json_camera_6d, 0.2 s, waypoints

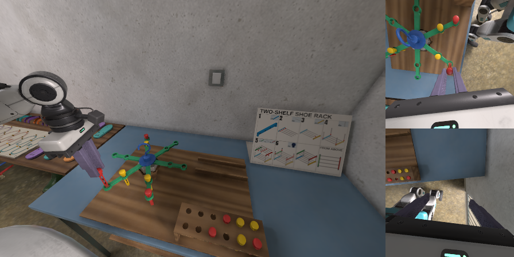R 393 200 112, 0 84 55, 90 24 -37, 128. L -308 132 412, 0 83 55, 6 55 -83, 20. Base. Camera 549, 0 -84 -55
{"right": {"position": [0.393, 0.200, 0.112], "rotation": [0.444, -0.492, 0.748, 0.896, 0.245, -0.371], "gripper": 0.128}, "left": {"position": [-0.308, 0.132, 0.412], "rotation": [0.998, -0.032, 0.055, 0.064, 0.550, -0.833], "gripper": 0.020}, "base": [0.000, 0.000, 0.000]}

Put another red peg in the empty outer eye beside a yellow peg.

{"right": {"position": [0.393, 0.200, 0.112], "rotation": [0.445, -0.492, 0.748, 0.896, 0.245, -0.371], "gripper": 0.128}, "left": {"position": [-0.308, 0.156, 0.428], "rotation": [0.998, -0.032, 0.054, 0.063, 0.551, -0.832], "gripper": 0.000}, "base": [0.000, 0.000, 0.000]}
